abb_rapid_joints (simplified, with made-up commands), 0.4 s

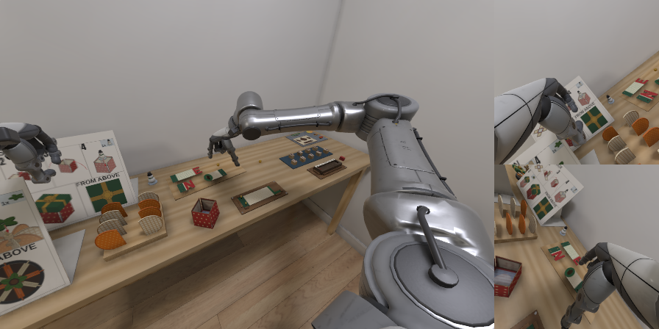R joints 83 77 -74 120 78 -54 39, 640 -229 172, -1 0 -100, 87 50 0, 74, tips 9 -11 133, 16 112 134, 7 47 80, -11 44 71. L joints 141 72 -124 114 -101 43 -109, 604 179 299, 28 -4 -96, -95 11 -28, 9, tips 17 -33 122, 18 -69 123, 6 -47 80, -11 -44 71. Torso joints 556. Base. Camera 132 -44 513, 72 -41 -56, -50 -87 0
T_ROB_R: MoveAbsJ [82.8,77.1,-74.3,120.4,78.1,-54.1,38.6], v10, fine, tool0;
T_ROB_R: g_MoveTo 74.2;
T_ROB_R: Set_thumb [8.7,-10.6,132.8];
T_ROB_R: Set_index [16.1,112.4,133.8];
T_ROB_R: Set_middle [7.1,47.1,79.9];
T_ROB_R: Set_ring [-11.0,43.5,71.1];
T_ROB_L: MoveAbsJ [141.4,71.9,-124.4,114.3,-101.4,43.3,-109.0], v10, fine, tool0;
T_ROB_L: g_MoveTo 9.3;
T_ROB_L: Set_thumb [16.8,-32.6,121.7];
T_ROB_L: Set_index [18.4,-69.4,123.2];
T_ROB_L: Set_middle [6.5,-46.8,79.7];
T_ROB_L: Set_ring [-10.7,-43.6,71.1];
Set_torso [555.8];
Set_base [0.0,0.0,0.0];

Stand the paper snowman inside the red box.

T_ROB_R: g_MoveTo 73.7;
T_ROB_R: Set_thumb [8.8,-10.6,132.8];
T_ROB_L: MoveAbsJ [142.0,77.9,-121.8,111.6,-102.2,49.5,-112.2], v200, fine, tool0;
T_ROB_L: g_MoveTo 9.2;
T_ROB_L: Set_thumb [17.4,-33.1,121.7];
T_ROB_L: Set_index [18.4,-68.7,123.1];
T_ROB_L: Set_middle [6.5,-46.9,79.9];
T_ROB_L: Set_ring [-10.7,-43.7,70.8];
Set_base [0.0,-0.1,0.0];
